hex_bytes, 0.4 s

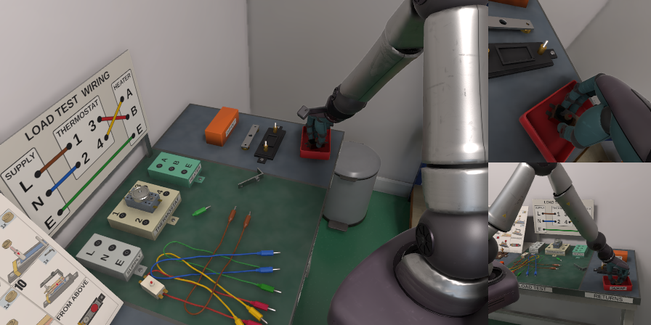R 184 669 827, 1 100 0, -25 0 97, 21, tips 15 29 124, 24 65 125, 7 65 125, -10 42 56, -22 42 51. Camera 696, -3 67 74, 100 4 0

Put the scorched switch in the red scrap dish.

800800800800800800B498007D08017FD83080180182E8028027FE8168067FA81A
